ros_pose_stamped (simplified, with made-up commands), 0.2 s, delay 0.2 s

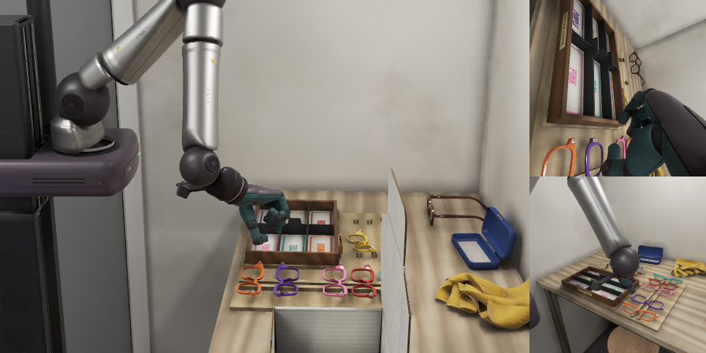R 464 -147 85, 42 -13 -90, 56 82 15, 18, tips 17 24 106, 17 70 108, 6 43 74, -10 40 66, -21 39 60. Base. Camera 469 -1728 731, -1 95 -31, 100 1 -1
pose: {position: {x: 0.4639, y: -0.1469, z: 0.0854}, orientation: {x: 0.303, y: 0.926, z: 0.005, w: 0.224}}
gripper: {position: 0.0178}
thumb: {thumb_x: 0.0171, thumb_y: 0.0236, thumb_z: 0.1065}
index: {index_x: 0.0169, index_y: 0.0695, index_z: 0.1080}
middle: {middle_x: 0.0060, middle_y: 0.0433, middle_z: 0.0742}
ring: {ring_x: -0.0100, ring_y: 0.0399, ring_z: 0.0663}
little: {little_x: -0.0210, little_y: 0.0387, little_z: 0.0599}
base: {forward: 0.0000, left: 0.0000, turn_left: 0.000}

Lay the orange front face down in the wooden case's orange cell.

pose: {position: {x: 0.4390, y: -0.1893, z: 0.0718}, orientation: {x: 0.111, y: 0.954, z: -0.002, w: 0.277}}
gripper: {position: 0.0173}
thumb: {thumb_x: 0.0170, thumb_y: 0.0244, thumb_z: 0.1064}
index: {index_x: 0.0169, index_y: 0.0696, index_z: 0.1071}
middle: {middle_x: 0.0060, middle_y: 0.0433, middle_z: 0.0736}
ring: {ring_x: -0.0100, ring_y: 0.0399, ring_z: 0.0667}
little: {little_x: -0.0207, little_y: 0.0387, little_z: 0.0599}
base: {forward: -0.0002, left: 0.0002, turn_left: 0.000}
